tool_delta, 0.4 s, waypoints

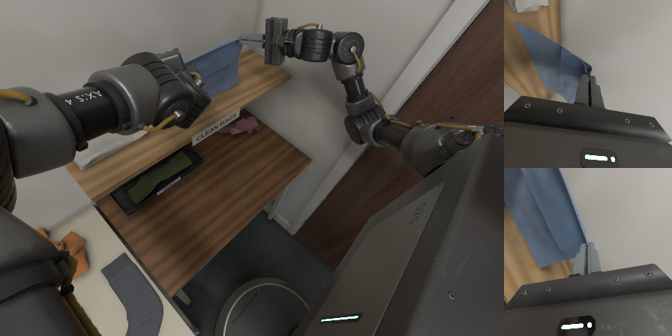R 25 361 697, -88 24 40, -12 -95 30, 2. L -140 360 520, -28 33 90, -32 -92 23, 2. Camera 868, 11 82 56, 99 -13 0

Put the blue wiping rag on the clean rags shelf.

R449444627539494512498 L569457624522505480499
